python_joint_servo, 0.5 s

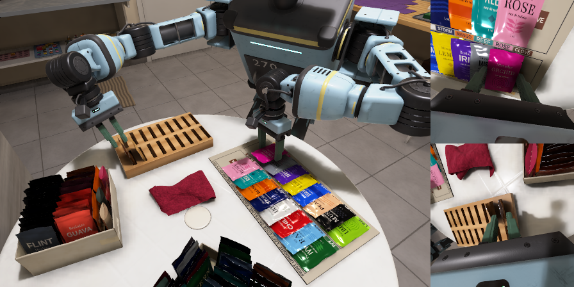R joints 121 30 -72 53 98 -97 -35, 666 -240 104, -10 34 -94, 85 -46 -26, 19. L joints 128 29 -98 124 84 -91 67, 411 106 30, 6 13 -99, -48 -87 -14, 63. Torso joints 253. Base. Camera 991 267 570, -64 -39 -66, -52 85 0
right.servo_j([2.119, 0.520, -1.256, 0.920, 1.707, -1.699, -0.613])
right.gripper.move(0.019)
left.servo_j([2.236, 0.502, -1.715, 2.164, 1.469, -1.582, 1.164])
left.gripper.move(0.063)
torso.move(0.253)
base.move(0.000, 0.000, 0.000)

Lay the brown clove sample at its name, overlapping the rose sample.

right.servo_j([2.085, 0.528, -1.254, 0.954, 1.698, -1.661, -0.602])
right.gripper.move(0.006)
left.servo_j([2.232, 0.502, -1.738, 2.159, 1.454, -1.563, 1.162])
left.gripper.move(0.078)
